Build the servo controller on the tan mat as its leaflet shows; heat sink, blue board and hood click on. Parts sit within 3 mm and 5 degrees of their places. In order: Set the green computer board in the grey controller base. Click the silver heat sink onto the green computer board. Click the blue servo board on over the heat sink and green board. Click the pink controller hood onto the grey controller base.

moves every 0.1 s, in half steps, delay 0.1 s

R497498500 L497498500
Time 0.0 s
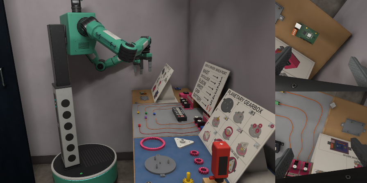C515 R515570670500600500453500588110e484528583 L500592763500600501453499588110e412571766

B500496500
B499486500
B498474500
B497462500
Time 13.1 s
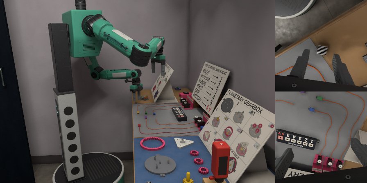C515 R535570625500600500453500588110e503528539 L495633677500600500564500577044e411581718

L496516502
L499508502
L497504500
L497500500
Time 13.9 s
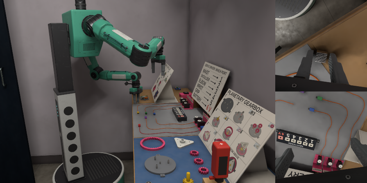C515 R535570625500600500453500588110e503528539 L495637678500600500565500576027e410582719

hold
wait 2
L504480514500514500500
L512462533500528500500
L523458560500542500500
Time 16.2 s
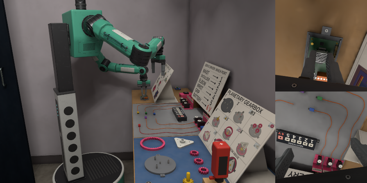C515 R535570625500600500453500588110e503527539 L511633715500600500600500503020e424569748

L497510500
L497510500
L497510500
L497514500
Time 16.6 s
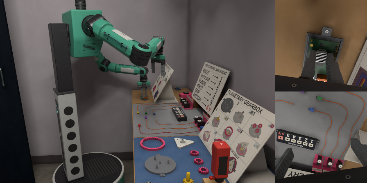C515 R535569625500600500453500588110e503527539 L511634715500600500600500503020e424569747

L497520500
L497522500
L499500502
hold
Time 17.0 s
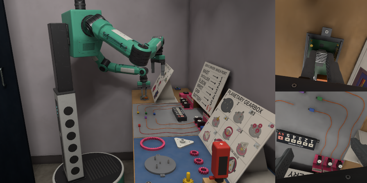C515 R534569625500600500453500588110e503527539 L511635715500600500600500503020e424569747

hold
hold
hold
hold
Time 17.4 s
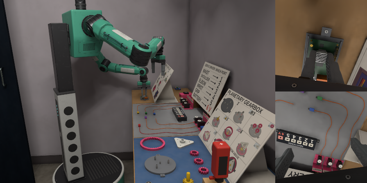C515 R535569625500600500453500588110e503528539 L511635715500600500600500503020e424569747

L497496500
L497494500
hold
L497496500498502499500
hold
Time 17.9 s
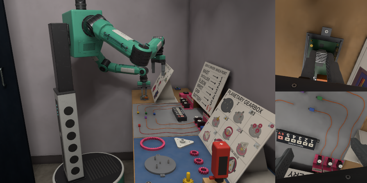C515 R535570625500600500453500588110e503527539 L511634715500600500600500503020e424569747

L497498500500500500500
hold
L497500500
L497502500500500500510
hold
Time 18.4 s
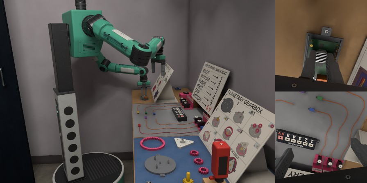C515 R535570625500600500453500588110e503527539 L511634715500600500600500502020e423569747

hold
hold
L499496502
L499486502
L497472500500500500540
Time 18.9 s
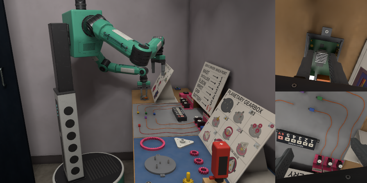C515 R535570625500600500453500588110e503527539 L511635715500600500600500502030e424569747

L497448500500500500540
L499426502500500500540
L499410502500500500540
L497404500500500500528
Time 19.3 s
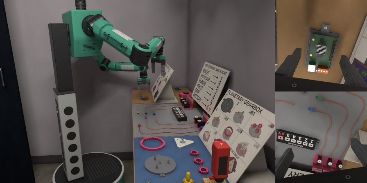C515 R535570625500600500453500588110e503527539 L511624715500600500600500502082e424568750

L497404500
L497414500
L499434502
L497452503
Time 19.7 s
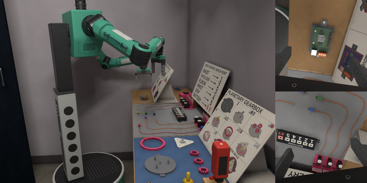C515 R535570625500600500453500588110e503527539 L511604715500600500600500502110e427564754

L497474500
hold
hold
hold
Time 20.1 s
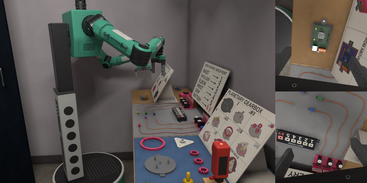C515 R535570625500600500453500588110e503527539 L511597715500600500600500503110e428563754

hold
B500500497
B501501492
B502502486
B502502481
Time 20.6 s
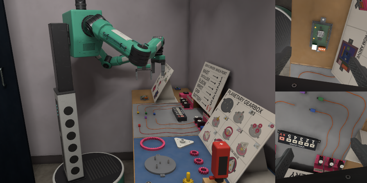C515 R534570623500600500454500589110e502527538 L512597713500600500600500501110e430563754

B502502475
B503503470
B504504465
B505504460
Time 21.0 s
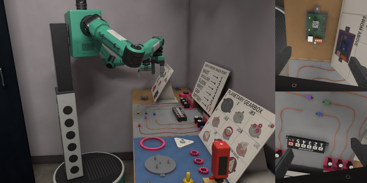C515 R532570613500600500462500592110e494527531 L518597705500600500600500493110e438563753

B505505454
B505506449
B506506445
B507506441
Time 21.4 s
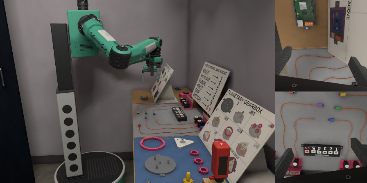C515 R527570596500600500476500597110e477527521 L526598689500600500598500478110e453563748

B507506437
B507506434
B508507430
B509508427
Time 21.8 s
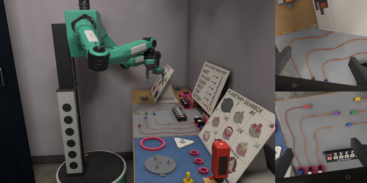C515 R515570575500600500495500600110e453527511 L533598666500600500591500459110e472563738

B509508423
B509508421
B509508419
B509508419
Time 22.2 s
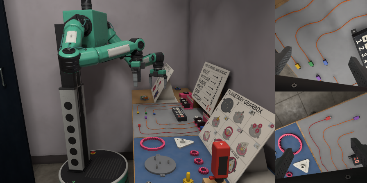C515 R496570553500600500519500598110e421527506 L535598637500600500579500439110e493563722

B509508418
B509508417
L499498504 B509508416
B510508416
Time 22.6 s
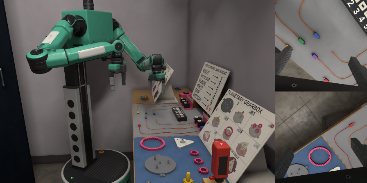C515 R470570534500600500544500590110e386527508 L529598606500600500561500421110e510563699

B510508416
B509509417
B509508420
B509508419
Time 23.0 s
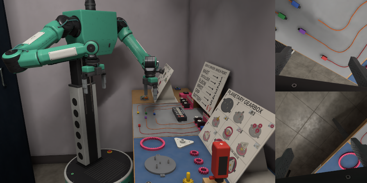C515 R440570523500600500565500576110e352527519 L516598577500600500539500408110e521563673

B509508422
B509508424
B508507427
B508507430
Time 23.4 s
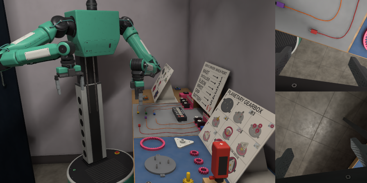C515 R411570520500600500582500558110e324527538 L497598555500600500515500401110e525563645

B508507433
B507506435
B506506441
B506506444
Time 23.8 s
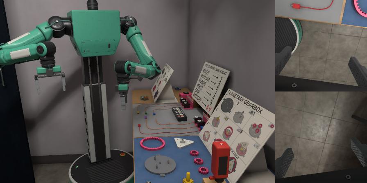C515 R383570524500600500593500538110e300527564 L475598538500600500492500400110e522563617

B506505449
B505505453
B504505457
B504504463
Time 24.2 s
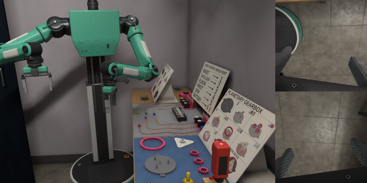C515 R368570529500600500597500525110e292527578 L460598531500600500479500402110e518563604

B504503468
B503502474
B502502479
B502502485
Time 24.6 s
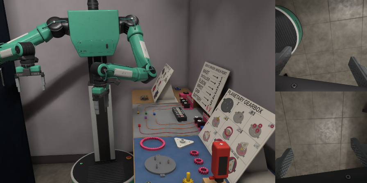C515 R357570533500600500599500516110e286527590 L450598527500600500470500404110e514563594

B501501490
hold
hold
hold
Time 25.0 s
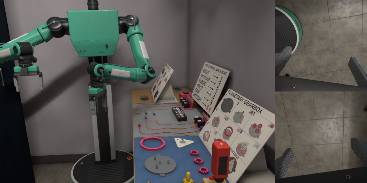C515 R354570535500600500599500514110e284527595 L447597526500600500468500405110e512563591

L523504529500500500470
L547510556
L567518583
L577524601
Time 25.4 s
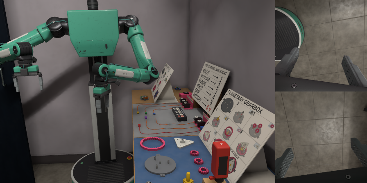C515 R354570535500600500599500514110e284527594 L453599534500600500468500405080e518565596

L583530614
L587534622
L587536627
L584534628
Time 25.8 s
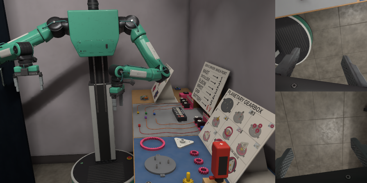C515 R354569535500600500599500514110e284527594 L471606560500600500468500405080e538568618

L582532631500502500500e590466624
L577530630502506501500
L575530633503512503500
L571528635503516503500
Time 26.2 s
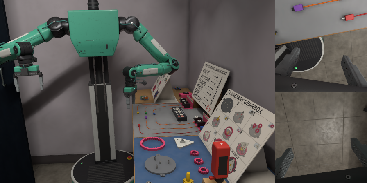C515 R354569535500600500599500514110e284528594 L489614589499600500465500406080e559560646

L568524635502518504500
L567520640502520504500
L564516643502520504500
L562512643503520505500
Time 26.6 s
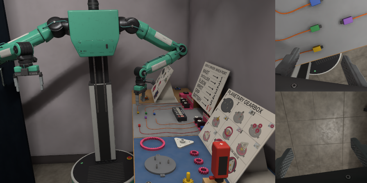C515 R355569535500600500599500514110e284528594 L504619619496600501452499412080e576536666

L558504645505520504500
L553496644503520503500
L552484645503520503500
L551472647505520504500
